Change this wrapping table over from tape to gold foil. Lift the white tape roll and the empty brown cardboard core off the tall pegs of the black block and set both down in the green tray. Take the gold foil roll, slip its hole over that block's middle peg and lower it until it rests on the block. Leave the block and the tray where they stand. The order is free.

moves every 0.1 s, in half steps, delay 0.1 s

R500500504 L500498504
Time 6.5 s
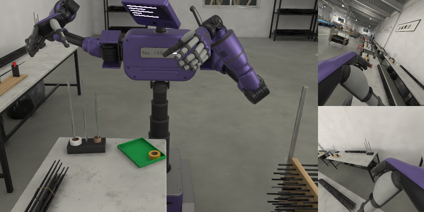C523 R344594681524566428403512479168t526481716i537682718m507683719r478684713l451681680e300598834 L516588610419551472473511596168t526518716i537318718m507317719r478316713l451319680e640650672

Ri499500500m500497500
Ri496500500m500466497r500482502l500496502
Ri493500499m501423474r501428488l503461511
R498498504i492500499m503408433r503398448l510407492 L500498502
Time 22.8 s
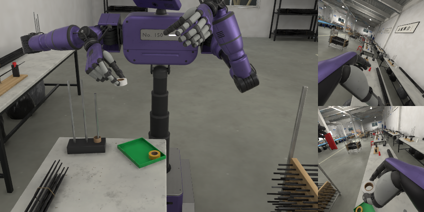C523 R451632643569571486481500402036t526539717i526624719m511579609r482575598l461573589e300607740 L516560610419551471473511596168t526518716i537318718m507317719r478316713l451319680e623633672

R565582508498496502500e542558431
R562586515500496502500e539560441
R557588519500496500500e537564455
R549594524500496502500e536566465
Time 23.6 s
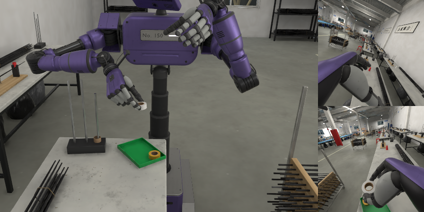C523 R474670650568573492489499401036t526539717i526624719m511579609r482575598l461573589e312631727 L516560610419551472474511596168t526518716i537318718m507317719r478316713l451319680e623633671

R516600548500494502500
R509602545500494504500
R503604528502494504500e508536515
R501606508502492504500e509528507
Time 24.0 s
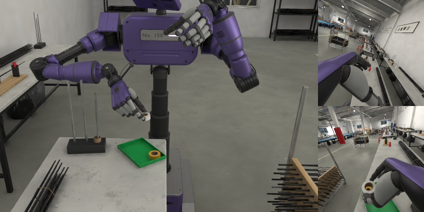C523 R478691659567574495494499400036t526539717i526624719m511579609r482575598l461573589e314642732 L516560610419551472474511596168t526518716i537318718m507317719r478316713l451319680e623633671

R499608492e513530505
R496610486502496504500
R495606491501498506500
R496602497499500508500
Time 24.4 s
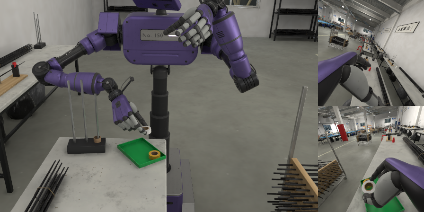C523 R479714657565576500499500400036t526539717i526624719m511579609r482575598l461573589e316649734 L516560610419551472474511596168t526518716i537318718m507317719r478316713l451319680e623633672

R496588502499504508500e526540495
R497570504499504506500e523530491
R497550504
R497536504
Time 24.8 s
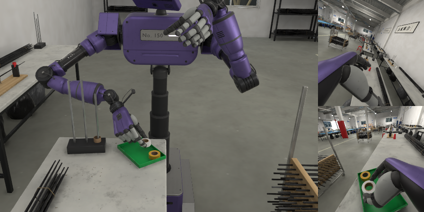C523 R478731656562578499499500400036t526539717i526624719m511579609r482575598l461573589e319656735 L516560610419551472474511596168t526518716i537318718m507317719r478316713l451319680e623633671

R497518504
hold
R498500502
R500500502500500502500
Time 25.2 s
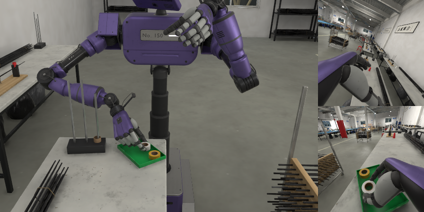C523 R478735657562578499498500400036t526539717i526624719m511579609r482575598l461573589e320658736 L516560610419551472474511596168t526518716i537318718m507317719r478316713l451319680e623633671

hold
hold
hold
hold
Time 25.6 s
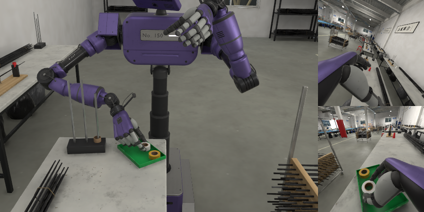C523 R478735657562579499498500400036t526539717i526624719m511579609r482575598l461573589e320658736 L516560610419551472474511596168t526518716i537318718m507317719r478316713l451319680e623633671

hold
R502500502
hold
hold
